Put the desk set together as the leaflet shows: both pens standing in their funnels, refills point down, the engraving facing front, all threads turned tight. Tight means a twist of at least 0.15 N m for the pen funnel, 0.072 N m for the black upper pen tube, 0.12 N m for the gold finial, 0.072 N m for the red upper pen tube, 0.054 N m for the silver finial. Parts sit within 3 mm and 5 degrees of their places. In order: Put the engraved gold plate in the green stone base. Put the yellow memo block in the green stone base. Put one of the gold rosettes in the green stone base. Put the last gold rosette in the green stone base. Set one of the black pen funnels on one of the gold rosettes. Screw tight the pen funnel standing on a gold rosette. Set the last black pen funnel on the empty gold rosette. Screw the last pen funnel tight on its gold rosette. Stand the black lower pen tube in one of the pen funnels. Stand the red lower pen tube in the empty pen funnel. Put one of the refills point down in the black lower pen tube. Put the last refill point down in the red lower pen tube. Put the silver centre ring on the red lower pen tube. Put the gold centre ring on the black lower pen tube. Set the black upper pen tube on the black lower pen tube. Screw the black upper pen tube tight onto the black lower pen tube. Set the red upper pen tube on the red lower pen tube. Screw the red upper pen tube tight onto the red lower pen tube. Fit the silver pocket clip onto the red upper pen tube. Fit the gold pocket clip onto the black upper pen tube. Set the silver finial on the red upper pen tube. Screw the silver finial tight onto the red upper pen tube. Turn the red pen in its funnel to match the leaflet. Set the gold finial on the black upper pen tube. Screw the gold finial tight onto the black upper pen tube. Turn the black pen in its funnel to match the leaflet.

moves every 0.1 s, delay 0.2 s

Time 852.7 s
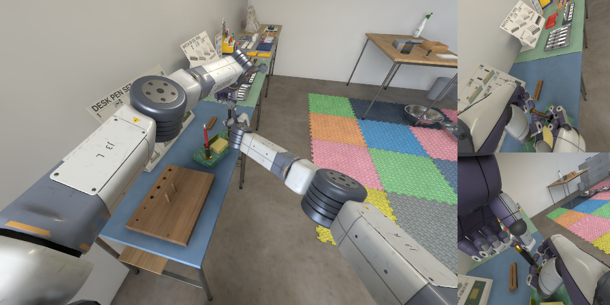C545 R500615418442543569577500564002t517534607i518556608m506545562r490544555l477542550e553585301 L500602417502600496546496411002t518466607i519442608m506456574r490460566l478460559e467549325 E512544

Lt501487494i502510492m500500497r500500497l501500498
Lt502485493i503511491
Lt502486493i503514491m500500497r500500497l501499497
Lm500500497r500500497
Lm500500497r500500497l501500498
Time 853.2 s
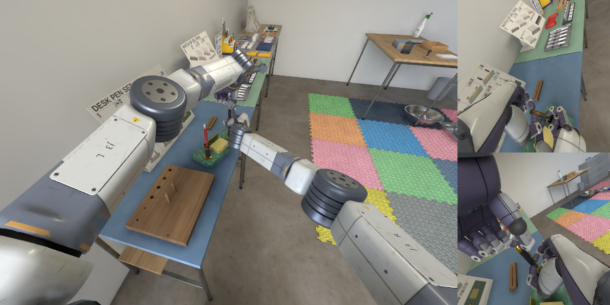C545 R500615418442543569577500564002t517534607i518556608m506545562r490544556l477542551e553585301 L500602417502600496546496411002t517467606i518444608m507456571r490460563l479460557e467549325 E512544

L500500500499503500500m500500497r500500497l500500498
L500500500500512499500
L500500500500520499500m500500497r500499497l500500498e469491505
L499500501500523499500t500485491i503516488m500500497l500499498
L500500501501523499500i503516489m500500497r500499497
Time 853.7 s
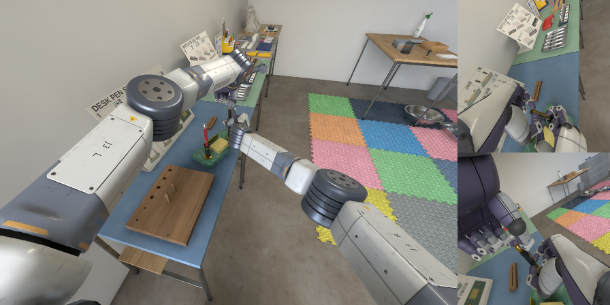C545 R500615418442543569577500564002t517534607i518556608m506545562r490544556l477542551e553585301 L500602417502600496535496407001t519466606i519444609m507456568r490460560l479460554e460547327 E512544

Ri504484488m500500501l501500500 L501500501501523498500t499486493i503515490m500500497l500499498
Rt501515492i504483488 L501500500500523498500t499483490i503517487m500499498r499499499e480500501
Rt501516491i504483487 L500501500500523499500t499480488i504520485
Rt501517490i504482487 L500500501501521499500t499478485i505522482r499498499
L500501501501512499500t500475483i506524480
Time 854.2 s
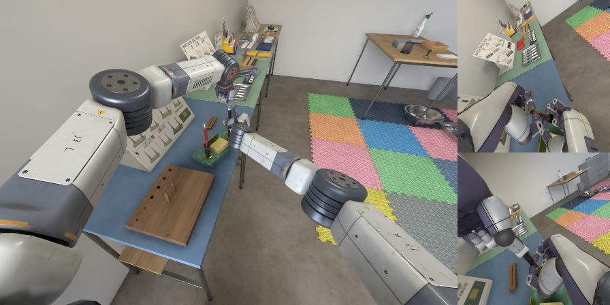C545 R501616418443543569577500564002t517534607i519556608m506545563r490544556l478542551e554585300 L500602417502600496493496400001t521466607i519445608m507456563r490459557l478458552e449546328 E512544

Rt502519489i505481486 Lt500473480i507526477
Rt502521487i505479484 Lt500472479i507526476
Rt502524485i505477482
Rt504527481i507474478 L499501500499503500500t499473479
Rt504529479i507473475 L500501500499511499500
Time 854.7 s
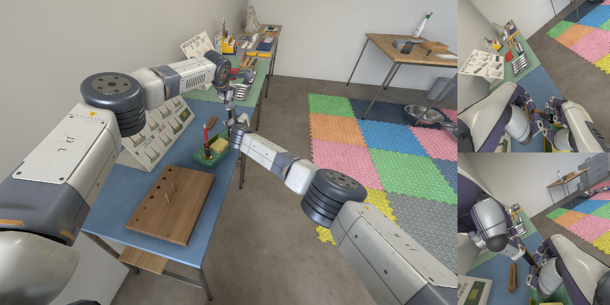C545 R501616418443544569577500564002t517534607i519556608m506545563r490544556l478542551e553585301 L500602418502600497478497403001t522466607i518444609m507455563r490457556l478458551e447548328 E512544

L500501501500519499500
L500501501501522499500
L500501500501522499500
L501501500500523499500
L501501500500520499500
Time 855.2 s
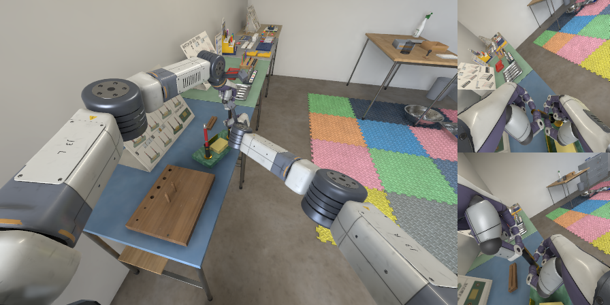C545 R501616418443544569577500564002t517534607i519556608m506545563r490544556l478542551e554585301 L500602418502600496456497410000t524465607i518444609m507455563r490457556l478458551e446551328 E512544

L501501500500512499500
L499501500t498474480i507526477
Lt499477483i506523481
R502501500
Lt499477482i506524479
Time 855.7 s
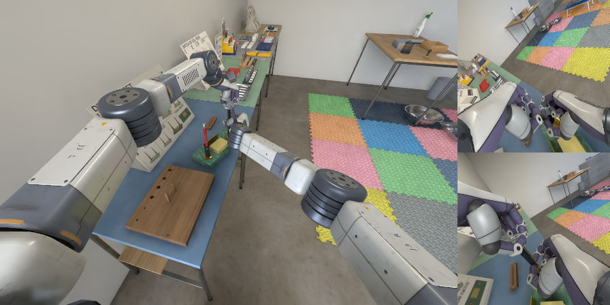C545 R500615418442543569577500564001t516535607i519557609m506545563r490544556l478542551e553585301 L501602417502600495433498426000t524457603i520451605m507455563r490457556l478458551e451554328 E512544

Lt498477481i506524478
Li507525477
hold
Lt496490494i506521477
L499500500500500500500t497493498
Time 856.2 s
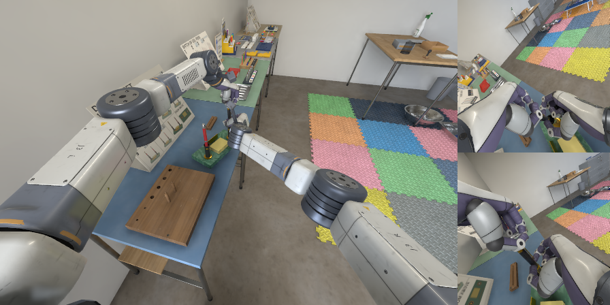C545 R500615417442543569577500564001t516535607i519557609m506545563r490544556l478542551e553585301 L502602418502600496433498426000t526440593i520455606m507455563r490457556l478458551e451554328 E512544

hold
Lt496493496
Lt496493496
hold
L500500500500500500500t497494496
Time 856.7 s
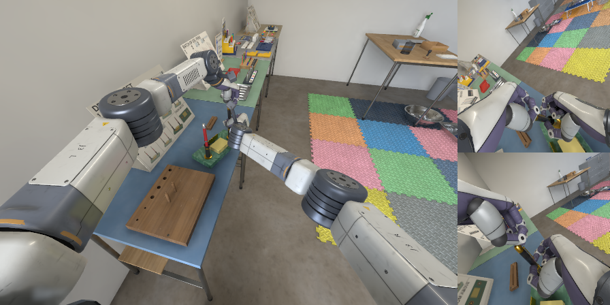C545 R500615418442543569577500564001t516535607i519557609m506545563r490544556l478542551e554585301 L502602418503600496433499426000t527439595i520455607m507455563r490457556l478458551e452554328 E512544

Li506520476
hold
Lt497495496i506519477
L500500500i505519477
hold
Lt497495496i505518476
Lt497496496i505518477
hold
L498500500t496503501i503511484m500500502r500500502l500500501
L495500500500499501500t493518509i499494496m500503504r501503503l500500503
L495500500500498501500t493530512i496480501m500501509r500502506l500501505
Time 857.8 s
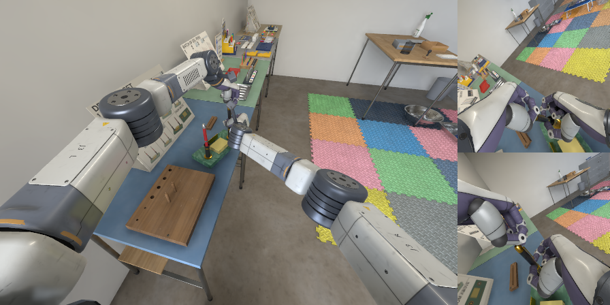C545 R500615418442543569577500564001t516535607i519557609m506545563r490544556l478542551e554585301 L502602418503600496433499426000t527440594i520455606m507455563r490457556l478458551e452555328 E512544

Lt494532514i496478502m500501506
L497500501500498500500t495527512i496479502r500500503
L498500502500497500500t496517508i497483502m500500502r500500502l500500502
Rt505526480i507471472 L498499503500485501500t498504501i497485503r500500502
L497499504500471502500t498501500i497485504m499500502r500500502
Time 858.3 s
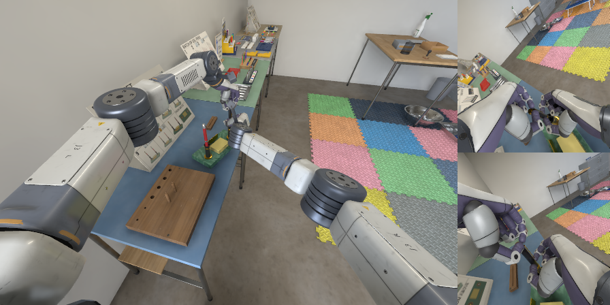C545 R500615418442543569577500564000t517536607i519558609m506545563r490544556l478542551e553585301 L501602417502600495434498425005t521468605i519441605m507457571r490460562l478459556e450555328 E512544

L497499504500464502500t499499500i497485505m499500502r500500502l501500501
L498500502499460501500t499499500i499496502m500499502r500500502
Rt504523484i506473477m500500499 L501499499499458502500t499499500i500507499r500500502l501501501e519484497
Rt503519488i505476481m500500498r500501498l500501499 L500499499499457502500i501509499
Rt503514491i504480485 L500499499500460502500t500499500i501507499
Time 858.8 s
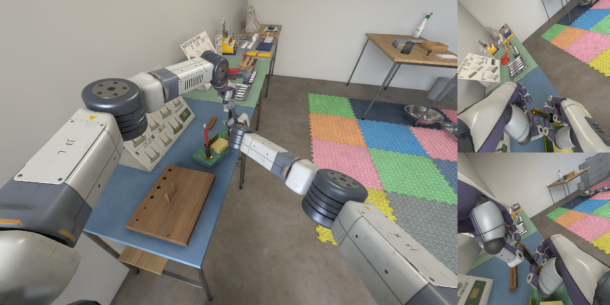C545 R501615418442543569577500564001t517536607i519558609m506545563r490544556l478542551e554585300 L500602417502600495487496401016t518472606i516426609m506457574r490460565l478459558e449548328 E512544

Rt502511493i503483488 L500500499500462502500l500501501
Rt502512493r499500500 L500500499499474502500t500499500i500502500
R500500500
Rt502514493m500500501r500499501l501499501 Li500501500
Li500501500
